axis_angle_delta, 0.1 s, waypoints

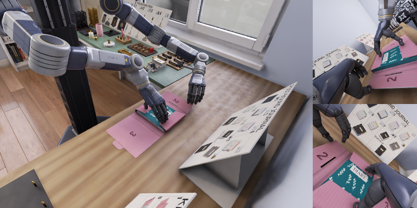R 499 126 783, 2 0 -100, 99 12 2, 96, tips 16 -8 122, 21 106 124, 4 106 125, -13 107 121, -28 105 102. L 558 303 796, 27 -45 -85, -44 73 -53, 31, tips 15 -24 125, 21 -70 125, 4 -70 125, -12 -71 122, -28 -73 109. Base. Camera 899 -300 1324, -52 56 -64, 70 71 5

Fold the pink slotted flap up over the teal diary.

right position: -0.1 0.0 -0.2; rotation: 0.11 0.98 0.16 0.5; thumb: 0.0 0.0 0.0; middle: 0.1 -0.2 0.1; little: 0.0 0.0 0.0
left position: 0.0 -0.7 1.5; rotation: -0.09 0.97 -0.22 0.6; gripper: 1.6; thumb: 0.2 -0.5 -0.1; index: 0.0 0.0 -0.1; middle: 0.0 0.0 0.0; little: 0.0 0.0 0.1
base: 0.0 0.1 0.0
